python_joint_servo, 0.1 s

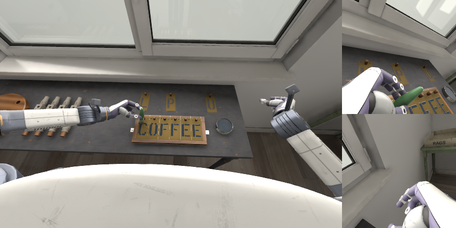R joints -14 55 -4 128 -3 -70 133, 498 -400 956, 74 20 -64, 26 -96 0, 21, tips 15 22 124, 15 72 125, 6 43 74, -10 40 66, -22 39 60. L joints 63 70 -111 108 30 16 106, 426 175 881, -16 -88 -44, -98 11 13, 14, tips 15 -31 124, 24 -60 126, 5 -61 125, -10 -43 56, -22 -42 51. Torso joints 744. Base. Head 4 60. Camera 117 5 1439, 50 4 -87, 7 -100 0
right.servo_j([-0.252, 0.953, -0.074, 2.240, -0.059, -1.217, 2.317])
right.gripper.move(0.021)
right.move_thumb(0.015, 0.022, 0.124)
right.move_index(0.015, 0.072, 0.125)
right.move_middle(0.006, 0.043, 0.074)
right.move_ring(-0.010, 0.040, 0.066)
right.move_little(-0.022, 0.039, 0.060)
left.servo_j([1.098, 1.228, -1.935, 1.887, 0.529, 0.275, 1.853])
left.gripper.move(0.014)
left.move_thumb(0.015, -0.031, 0.124)
left.move_index(0.024, -0.060, 0.126)
left.move_middle(0.005, -0.061, 0.125)
left.move_ring(-0.010, -0.043, 0.056)
left.move_little(-0.022, -0.042, 0.051)
torso.move(0.744)
base.move(0.000, 0.000, 0.000)
head.move(0.071, 1.048)

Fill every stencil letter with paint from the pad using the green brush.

right.servo_j([-0.253, 0.954, -0.073, 2.242, -0.060, -1.218, 2.317])
right.move_thumb(0.015, 0.021, 0.124)
right.move_index(0.015, 0.073, 0.125)
right.move_middle(0.006, 0.043, 0.075)
right.move_little(-0.021, 0.039, 0.059)
left.servo_j([1.177, 1.329, -2.031, 1.909, 0.431, 0.352, 1.931])
left.gripper.move(0.000)
left.move_thumb(0.018, -0.051, 0.117)
left.move_index(0.022, -0.047, 0.121)
left.move_middle(0.006, -0.053, 0.121)
left.move_little(-0.021, -0.041, 0.052)
